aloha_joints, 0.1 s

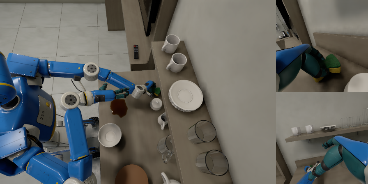R joints 91 60 -47 129 -130 89 -50, 538 -24 410, 53 61 -58, 83 -51 22, 96, tips 15 -12 123, 21 106 124, 4 106 125. L joints 79 15 -80 35 34 -64 127, 840 108 27, 52 -12 -85, -44 -89 -14, 28, tips 16 -24 123, 21 -64 124, 4 -70 124. Torso joints 591. Base. Camera 511 -365 1067, 17 41 -90, 97 -21 9
[1.387, 0.270, -1.404, 0.615, 0.599, -1.118, 2.221, 0.29, 0.016, -0.024, 0.123, 0.021, -0.064, 0.124, 0.004, -0.070, 0.124, 1.582, 1.044, -0.815, 2.246, -2.268, 1.559, -0.879, 1.00, 0.015, -0.012, 0.123, 0.021, 0.106, 0.124, 0.004, 0.106, 0.125, 0.591, 0.000, 0.000, 0.000]

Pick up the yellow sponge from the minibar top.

[1.397, 0.340, -1.393, 0.742, 0.599, -1.175, 2.230, 0.10, 0.016, -0.037, 0.120, 0.021, -0.054, 0.122, 0.004, -0.061, 0.123, 1.584, 1.043, -0.815, 2.246, -2.267, 1.560, -0.878, 1.00, 0.015, -0.012, 0.123, 0.021, 0.106, 0.124, 0.004, 0.106, 0.125, 0.591, 0.000, 0.000, 0.000]
